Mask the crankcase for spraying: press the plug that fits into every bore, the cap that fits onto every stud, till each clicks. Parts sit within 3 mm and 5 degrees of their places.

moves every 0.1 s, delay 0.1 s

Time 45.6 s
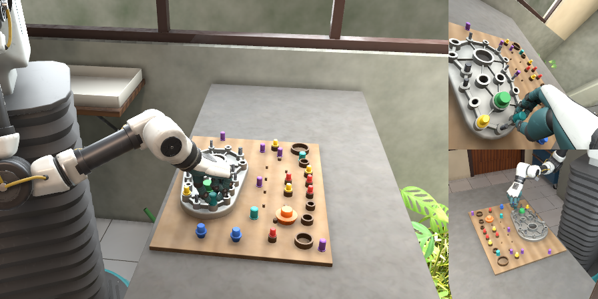C530 R496653457504600502587496550009t514534624i525558625m506558625r489543556l478542551e398620424

hold
R499496502t502508498i498494498m500497499
R499499502t500499500i500499500m500499500
Rt500498500i500502500m500502500
R499498501t500496500i500504500m500504500
R499491501t501493500i500510500m500509500r500499502l500499501
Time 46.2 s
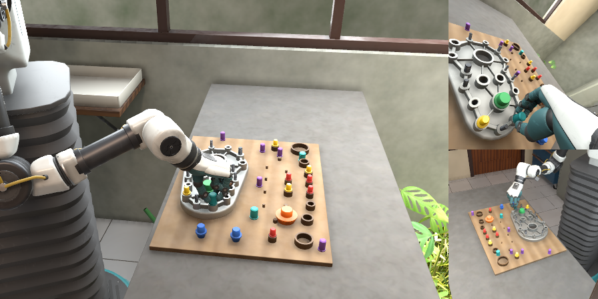C530 R496652458505600502587495550012t513532624i525559626m505559625r489543556l478542551e398620424

R501485498500499500500t501493500i499508500m501509500r501497503l500499504
R507485487500497500500t501496500m501505500r500498506l500499503
R515492475500494501500t501500500i499501500r500499504l501499505
R521502465500492501500m500499500r500500503
R524507461500491500500r500500502l500500503
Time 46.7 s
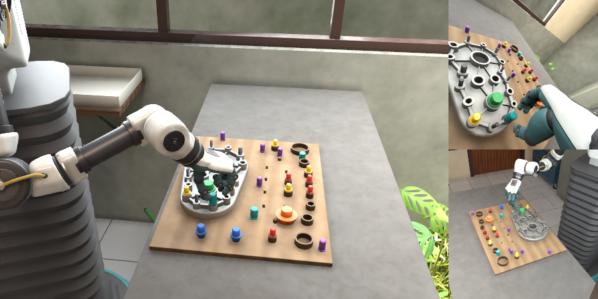C530 R499648453504600502585495553028t515526624i524568626m506568625r490540561l478540555e402615416

R523510463500491500500r500500502l500500502
R519509469500493500500r500500502
R513510480500495500500r500500502
R506510489500497500500r500500502l501500501
R502507496r500500502
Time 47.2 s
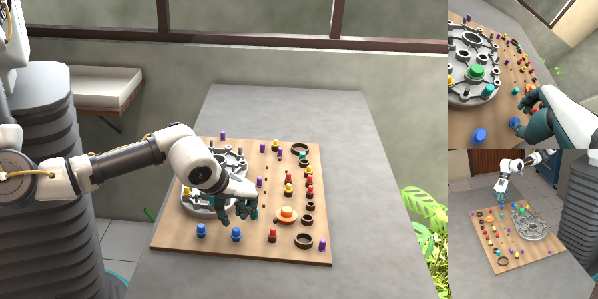C530 R509653437503600503577496564026t515527624i524568626m506568625r490540564l478540558e411606406

hold
Rl500499501
hold
hold
R500503502
R500508502500500499500
